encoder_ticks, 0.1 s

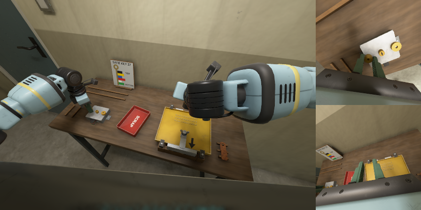R joints 105 29 -93 129 -139 96 -67, 461 -78 1101, 76 0 -65, -16 -97 -19, 26. L joints 69 50 -61 77 70 -88 152, 519 404 899, 0 0 -100, -77 -64 0, 24. Torso joints 499. Base. Camera 116 5 1421, 66 5 -75, 7 -100 0
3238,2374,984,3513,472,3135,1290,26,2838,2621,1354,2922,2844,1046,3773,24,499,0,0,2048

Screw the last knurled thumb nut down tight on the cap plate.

3238,2373,984,3512,472,3135,1290,26,2843,2625,1345,2924,2847,1055,3578,16,499,0,0,2048
